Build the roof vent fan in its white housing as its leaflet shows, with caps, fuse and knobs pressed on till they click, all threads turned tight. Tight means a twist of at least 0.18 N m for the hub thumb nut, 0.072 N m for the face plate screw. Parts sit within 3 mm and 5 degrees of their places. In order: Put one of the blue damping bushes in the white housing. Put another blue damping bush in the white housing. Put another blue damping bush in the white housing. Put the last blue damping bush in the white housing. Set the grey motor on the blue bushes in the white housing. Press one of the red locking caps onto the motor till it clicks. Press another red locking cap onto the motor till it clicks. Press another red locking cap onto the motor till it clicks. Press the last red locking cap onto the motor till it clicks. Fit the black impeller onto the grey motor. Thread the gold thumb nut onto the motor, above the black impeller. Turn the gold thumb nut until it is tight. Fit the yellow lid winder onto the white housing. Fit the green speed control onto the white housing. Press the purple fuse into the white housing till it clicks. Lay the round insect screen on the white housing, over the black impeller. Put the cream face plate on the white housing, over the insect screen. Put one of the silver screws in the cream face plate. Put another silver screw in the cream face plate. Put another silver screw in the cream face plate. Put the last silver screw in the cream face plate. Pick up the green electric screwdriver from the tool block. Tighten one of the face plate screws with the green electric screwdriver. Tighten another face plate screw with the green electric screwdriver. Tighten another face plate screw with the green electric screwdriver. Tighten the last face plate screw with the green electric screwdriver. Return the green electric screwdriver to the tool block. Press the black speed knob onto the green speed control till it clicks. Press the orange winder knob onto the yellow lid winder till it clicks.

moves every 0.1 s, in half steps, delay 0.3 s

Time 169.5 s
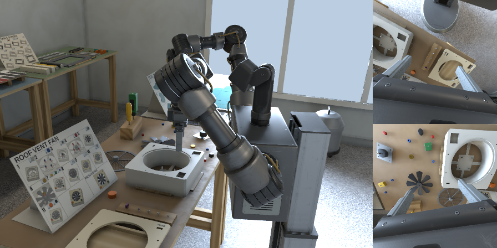C522 R492645677500600500495500400110e555569675 L499640551500600500495500400110e498564486

hold
L498502491500492500500
L493506478500478500500
L487512458500460500500e495502460
L481518440500442500500e499500442
L479522425500430500500e492510430
L476524418500424500500e485520423
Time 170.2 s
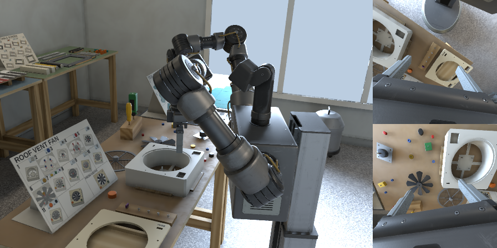C522 R492645677500600500495500400110e555569675 L498642546500600500510500400110e497565482

L474526416500420500500e486526421
L473528416500420500500e488528419
L473528414500420500500e494526419
L473526412500418500500e515514419
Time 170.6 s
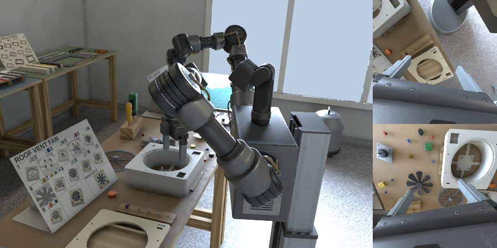C522 R492645677500600500495500400110e555569675 L493647530500600500559500419110e495568466

L474528410500418500500e523512421
L474526410500420500500
L472528407498420500500e520524425
L470530407498420500500e529518429
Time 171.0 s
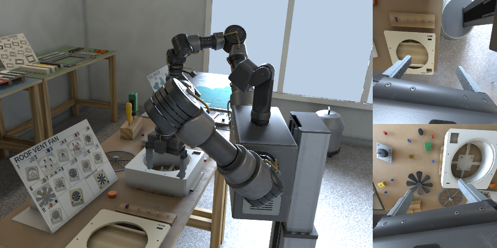C522 R492645677500600500495500400110e555569675 L487652512500600501594500465110e496572449

L470528407498420500500e531520431
L471528405500420502500e536516434
L473528405500422502500e535520438
L474526410500426502500e528528443
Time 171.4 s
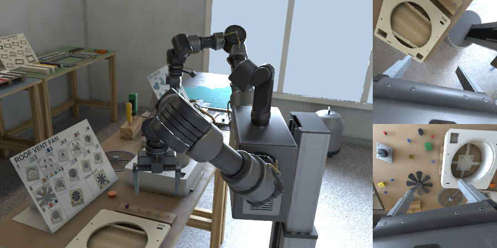C522 R492645677500600500495500400110e555569675 L481658493501600500598499522110e501577434

L477522425498438500500e519530453
L482518444498456500500
L487510468498474501500
hold
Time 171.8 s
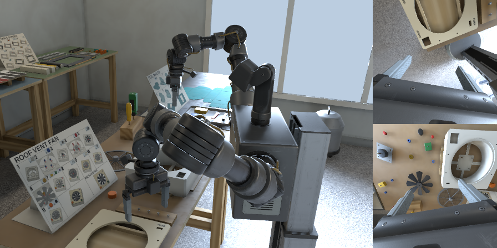C522 R492645677500600500495500400110e555569675 L476664475500600501574499568110e507583422

L500500498
hold
hold
R500498498 L500498500
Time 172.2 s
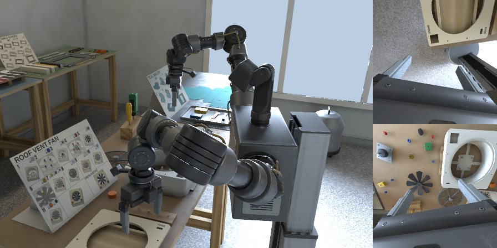C522 R492645677500600500495500400110e555569675 L475665471500600500565500576110e508585419

R500494498e500494500 L500492500e500494500
R500484500e500484500 L500484500e500484500
R500474500e500474500 L500474500e500474500
R500464500e500464500 L500466500e500464500
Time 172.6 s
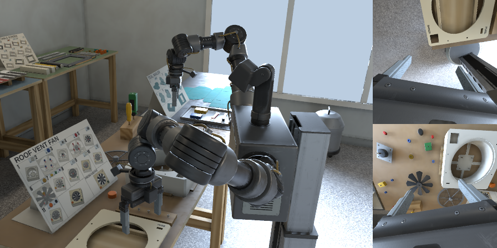C522 R492645677500600500495500400110e556569675 L475665471500600500565500576110e508584419

R500456500e500458500 L500456500e500458500
R500446500e501452496 L500446500e504452501
R502448500e501454496 L500448500e504454501
R502454500e500456498 L502454500e502456500
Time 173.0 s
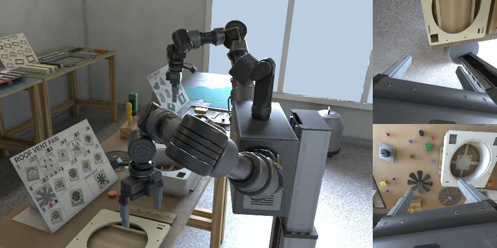C522 R492638677500600500495500400110e555562675 L475658471500600500565501576110e508577419

R500458500e500456500 L500458500e500458500
R498458500e500456500 L500458500e500456500
R500458500e500456500 L500456500e500458500
R500458500e500458500 L500458500e500458500
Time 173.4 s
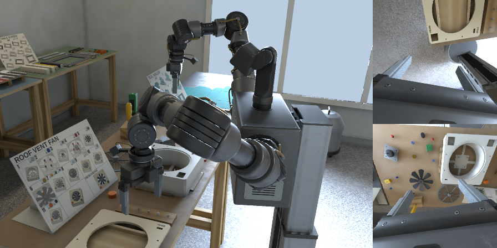C522 R492627677500600500495500400110e556553674 L475648471500600500565501576110e509568420

R502460499e500460502 L500460500e500460500
R500458498e500458500 L500458500e500458500
R500458500e500458500 L500458500e500458500
R500458500e500458500 L500460500e500458500
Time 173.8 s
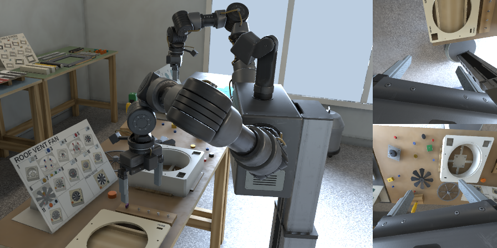C522 R492619677500600500495500400110e556544674 L475639471500600500565500576110e508559420

R500458500e500458500 L500458500e500458500
R500456500e500456500 L500456500e500458500
R500456500e500456500 L500454500e500456500
R500456500e500456500 L500458500e500456500
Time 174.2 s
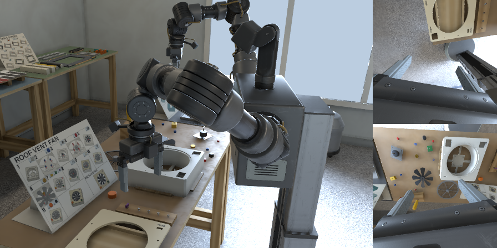C522 R492610677500600500495500400110e556535674 L475630471500600500565500576110e508550420

R500458500e500458502 L500460500e500458500
R500458500e500458502 L500458500e500458498
R500460500e500458502 L502458500e500458498
R500456500e500456500 L502456500e500456500
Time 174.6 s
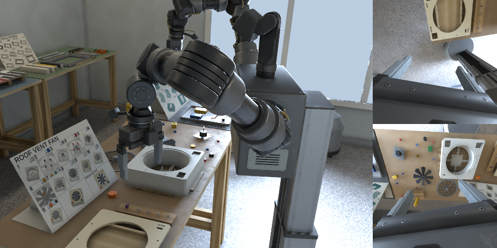C522 R492601677500600500495500400110e556526674 L475621471500600500565501576110e508541420

R502456500e500456500 L500456500e500456500
R502460500e500458502 L500460500e498458500
R500470500e501464506 L500470500e496464499
R500480500e499474506 L500480500e497474497
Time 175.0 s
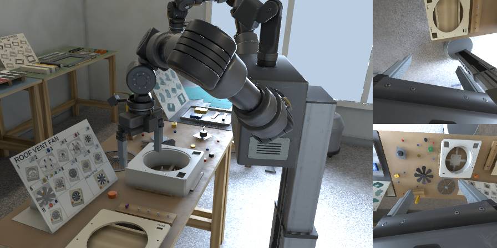C522 R492592677500600500495500400110e556517674 L475612471500600500565501576110e508532420

R500492500
hold
hold
hold
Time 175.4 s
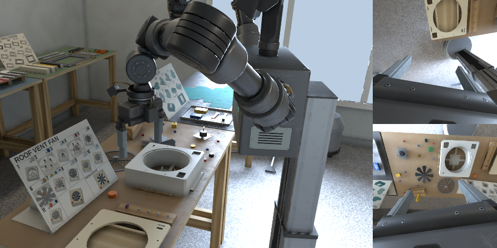C522 R492588677500600500495500400110e555512675 L475608471500600500565500576110e508527419

hold
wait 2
R501500502 L500498500
R506504508498500501500
R513508513495500503500
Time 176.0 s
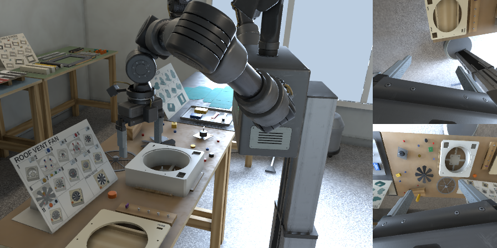C522 R492588677500600500495500400110e556512675 L475608471500600500565501576110e508527419

R521514517495500505500
R524520522493500504500
R528526523491498504500
R528534523488498506500e542536532
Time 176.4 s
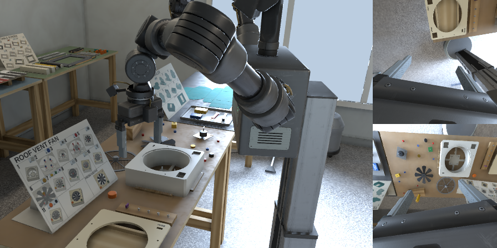C522 R494590679498600498495497400110e559515678 L474608471500600500565500576110e508527419

R528542521486496507500e547544536
R529550515484494508500e546556540
R529560509484492508500
R524568502481488510500
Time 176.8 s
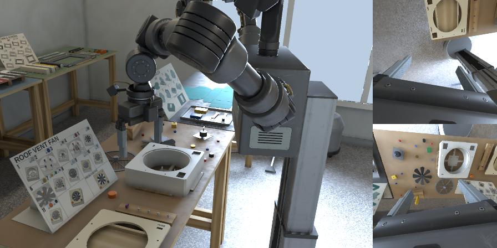C522 R500596684494599489497489401110e567522685 L475608471500600500565500576110e508527419

R517576490479484511500
R508582475479480511500e522598544
R497586460479476511500e508606543
R488586444478472513500e495608538
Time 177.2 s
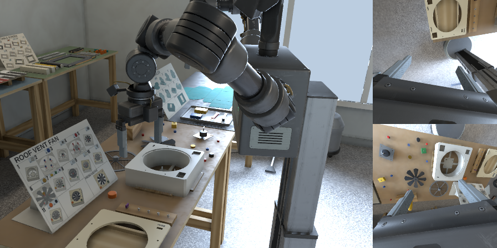C522 R505610684488596475506476403110e576538694 L475608471500600500565500576110e508527419

R478582429478468515500e482610533
R469576413480462516500e461606526
R462568401481456518500e444606520
R458558390483452519500e429596514
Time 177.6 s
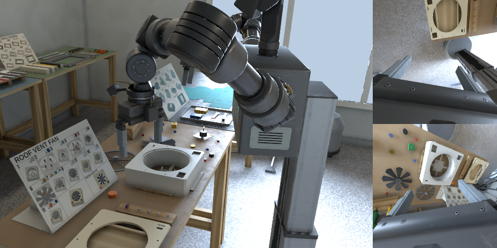C522 R503628674486589458527463411110e576560702 L475608471500600500565500576110e508527419

R456544381487450522500e419584504
R459534377491446522500e406568497
R461524376494444525500e396550490
R463514376496440526500e386534479
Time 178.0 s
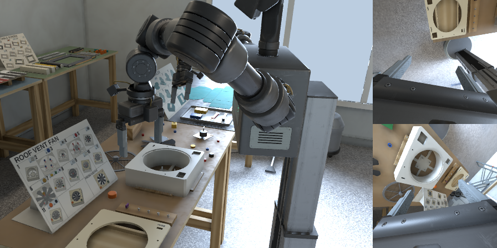C522 R495640651491582443560459431110e561580705 L475608471500600500565501576110e508527419

R472508383500440525500e381516472
R480500391504440526500e383496466
R485496404511440525500e387476457
R491494418513440526500e392464452
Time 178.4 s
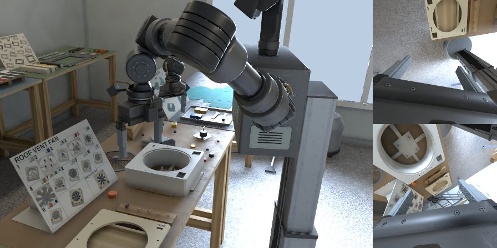C522 R487644626502580440589471465110e538588701 L475608471500600500565501576110e508527419

R493494433516444526500e401452450
R496494446519446525500e410442444
R499494461521448523500e421432442
R498494475522452522500e434428439
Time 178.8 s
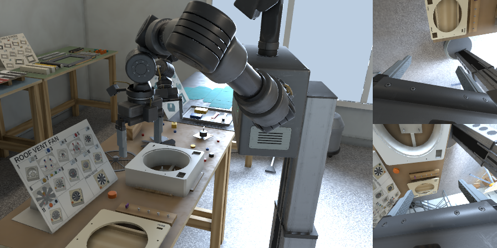C522 R485643609511586450599490504110e516582692 L475608471500600500565501576110e508527420

R497492487524456520500e445426444
R495492497525460518500e454422442
R495492505525464516500e464422444
R493490511523468516500e474428445
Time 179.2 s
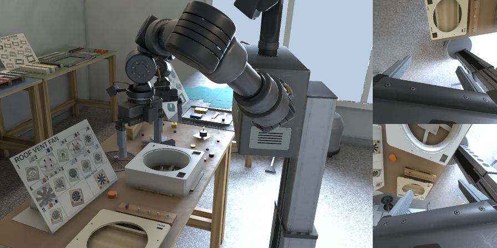C522 R484642602511594468593502537110e501567680 L475608471500600500565501576110e508527420

R493488513522474513500e482436453
R492488517520478511500e487444458
R492488517518482510500e492450463
R492490515515484508500e495458468
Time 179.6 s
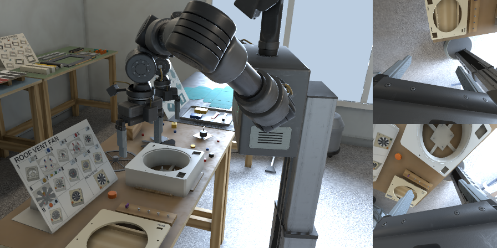C522 R483640604506599487581503558110e495552669 L475608471500600500565500576110e508527420

R495492513511488505500e498468475
R496494509509492504500e498478483
R499498506e498488489
hold
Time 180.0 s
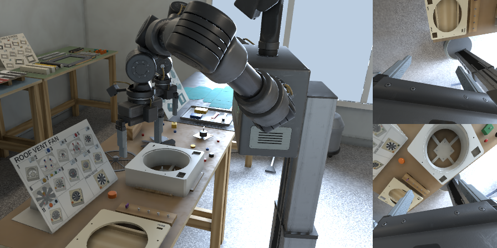C522 R481638607501600498574501568110e494544663 L475608471500600500565501576110e508527420

hold
hold
hold
B500500505
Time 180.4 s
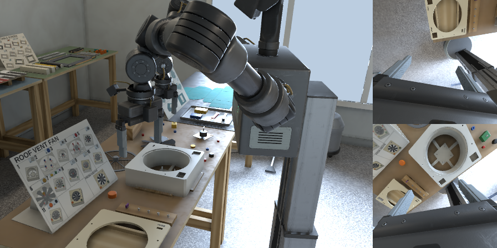C522 R481638608500600500573500569110e494542661 L475608471500600500565501576110e508527419

B500500513
B500500522
L501500496 B500500530
R499498496 B500500538
L503500497 B500500545
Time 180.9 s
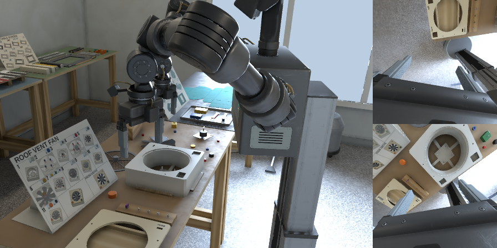C522 R479638606500600500571500571110e490542659 L476608469500600499563501577110e512527417

R500498498500498500500 B500500552
B500500558
B500500564
R500500498 L502500499 B500500569
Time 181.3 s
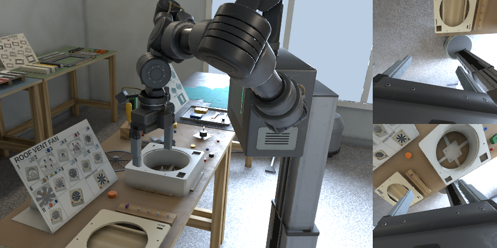C522 R472638593500600500562500579110e476542646 L487608456500600500554501584110e530527409

B500500574
B500500577
B500500580
B500500582
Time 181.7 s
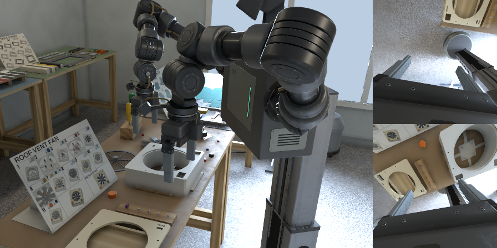C522 R465638571500600500544500590110e457542622 L506608440500600499536501593110e559527402

L502500500500498500500 B500500582
B500500582
B500500581
B500500580
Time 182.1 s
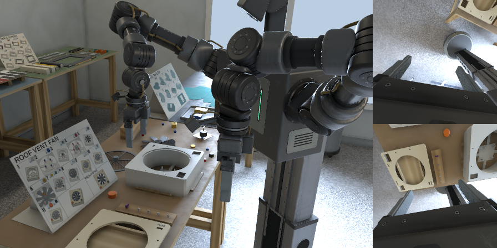C522 R462638542500600500521500598110e442542590 L534608425500600500512500599110e594527402

B500500576
B500500574
B500500568
B500500563
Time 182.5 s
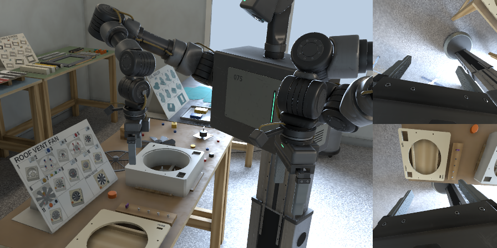C522 R466638514500600500497500600110e435542556 L564608418500600500487500599110e628527410

L498498501 B500500557
B500500552
B500500544
B500500536
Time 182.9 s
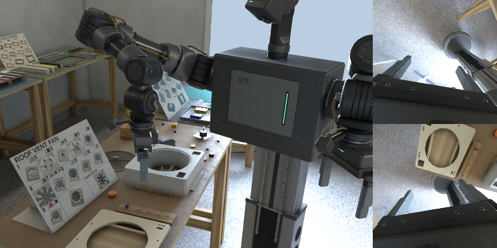C522 R474638492500600500477500597110e435542528 L590608418500600500467500594110e653527422

L498500501500502500500 B500500527
R497500503 B500500520
B500500512
B499500504
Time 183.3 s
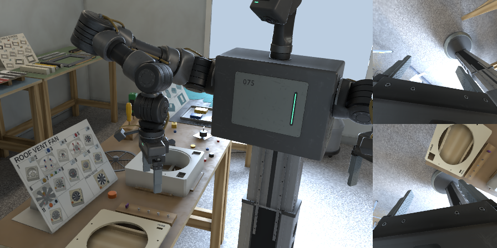C522 R482638479500600500465500594110e438542512 L606608420500600500456500590110e667527431

R498500501 B493500500
B485500499
L501498504 B476500499
B467500500
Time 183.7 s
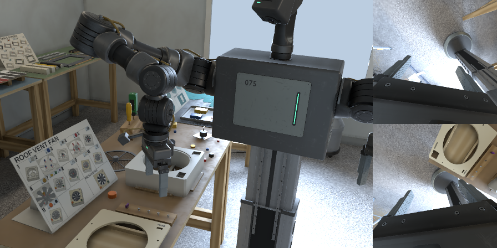C522 R484638477500600500462500592110e439542510 L609608421500600500454500589110e669527434

B458500500
B452500500
B446500500
B441500501
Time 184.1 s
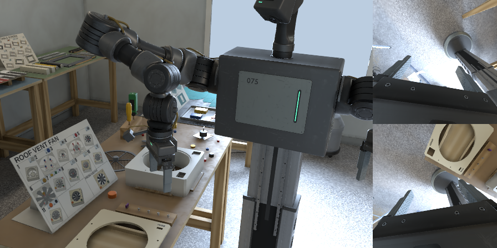C522 R488638488500600500462500592110e445542523 L613608431500600500454500589110e675527446

B435500501
B433500500
B431500500
B430500501
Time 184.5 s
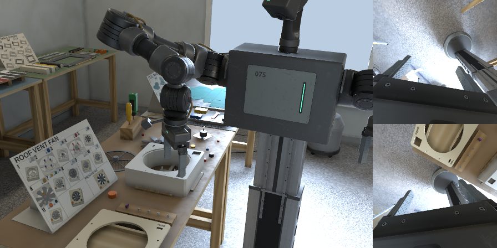C522 R499638510500600500462500592110e455542546 L624608454500600500454500589110e686527470

B431500501
B432500501
B436500500
B440500500
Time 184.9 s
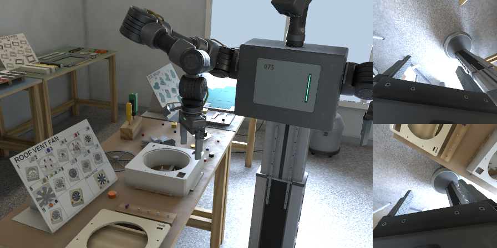C522 R512638538500600500462500592110e468542573 L637608482500600500453500588110e698527497

B445500500
L499500498 B451500501
B459500501
B467500500
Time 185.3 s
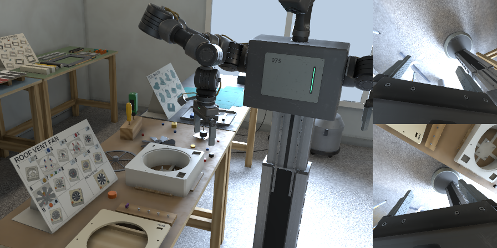C522 R523638563500600500462500592110e479542597 L648608507500600500453500588110e709527521

B475500500
B485500500
B493500500
B499500495
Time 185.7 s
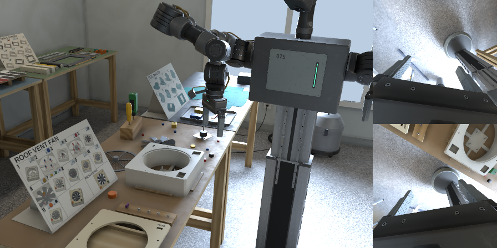C522 R530638578500600500462500592110e485542611 L656607523500600499453501588110e716527535

B501500485
B500500472
R497500503500502500500 B500500461
L496498507 B500500451
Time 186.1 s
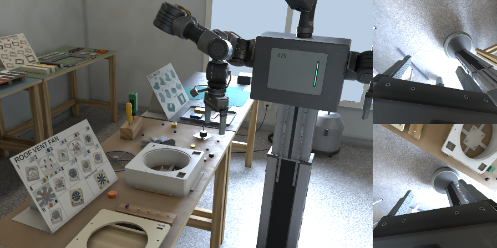C522 R531638581500600500462500593110e485542615 L656608524500600500454500589110e714527535

L495498505 B500500442
B500500435
R498502500 B500500429
B500500425
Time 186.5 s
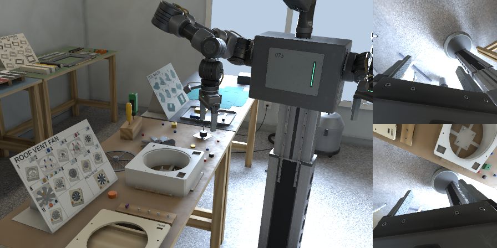C522 R523638594500600500475500597110e482542635 L640608522500600500466500594110e698527524

B500500422
R501498504 L499498504 B500500422
B500500423
B500500427
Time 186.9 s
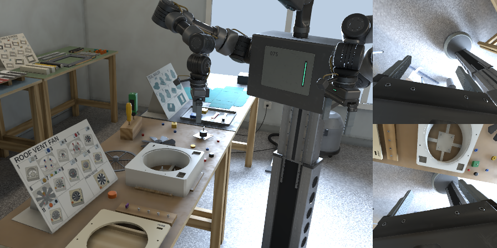C522 R513638617500600500497500600110e483542667 L611608521500600500487500599110e668527511

B500500431
B500500438
B500500446
L502500499 B500500457
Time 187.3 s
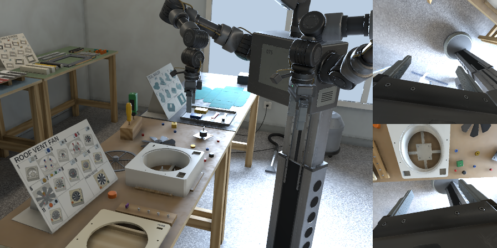C522 R509638644500600500520500598110e490542699 L583608529500600500510500600110e636527505

B500500466
R501500496 B500500477
L503500497 B500500489
L505500497
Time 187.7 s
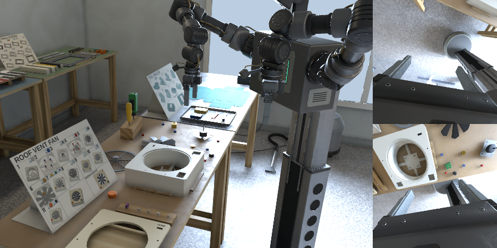C522 R510638662500600500534500594110e499542717 L565608536500600500525500597110e616527505

hold
L502500499
hold
hold
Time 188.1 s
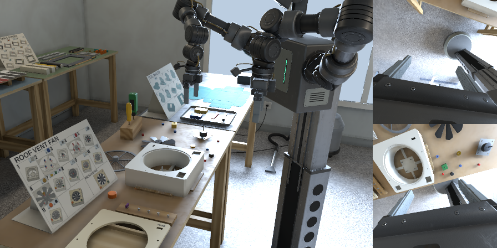C522 R510638665500600500537500593110e500542719 L562608538500600500528500596110e614527505

R493512519
R487524540500500500460
R478540567500498500460
R471552590500498500460
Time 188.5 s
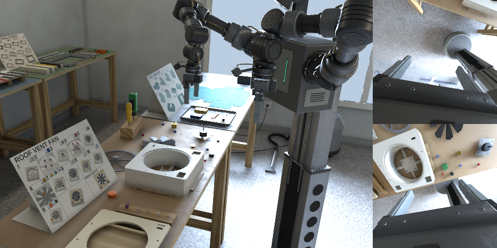C522 R510638665500600500537500593110e500543720 L562608538500600500528500596110e614527505

R468560603500498500460e517554603
R466564609500498500460e527554605
R466564609500498500463
R465564607e540570600
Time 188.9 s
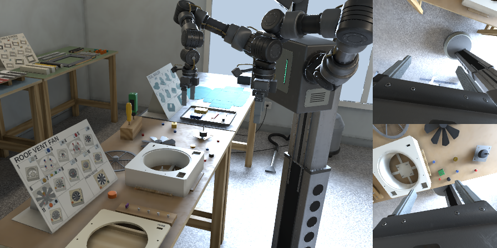C522 R505647679500600500536500593080e502553737 L562608537500600500528500596110e614527505

R465564607e548572595
R467564607e549564579
R465564607501498502500e551562572
R465564607e551552563
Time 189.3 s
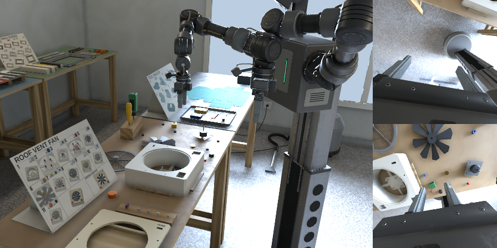C522 R498661702501600500535500594036e510566758 L562608538500600500528500596110e614527505

R464566609500498502500e549550555
R463564606e542540541
R463564606e530532528
R463564606e525532518
